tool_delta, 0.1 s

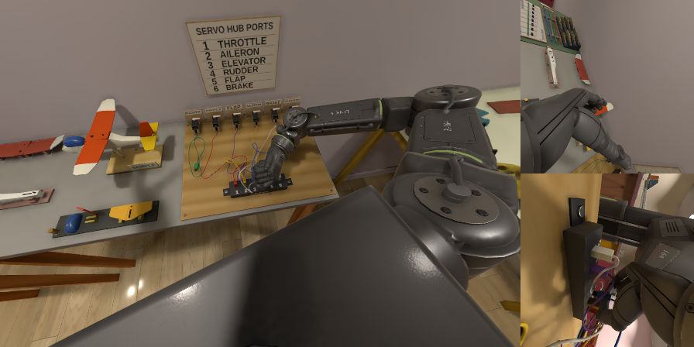R -24 441 229, -85 49 -19, 18 -7 -98, 3, tips 15 27 91, 15 48 92, 5 38 53, -9 37 47, -18 35 43. L -366 129 211, 33 25 91, 88 -43 -20, 81, tips 13 10 103, 18 -89 104, 3 -89 105, -11 -90 102, -24 -88 86. Base. Head -26 60. Camera 490, 0 87 49, 100 0 0

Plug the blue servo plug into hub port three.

R498501499500500499497t501507497i501493496m500500500r500500500l500500500 L500500500 B500500500 E500499
